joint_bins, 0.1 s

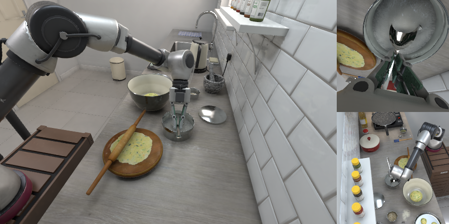R joints -48 45 75 -23 81 -39, 784 271 81, 8 -49 -87, 99 10 3, 9. Camera 798 -195 515, -9 77 -63, 99 16 5

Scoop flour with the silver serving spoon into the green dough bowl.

130 123 133 134 118 125 1
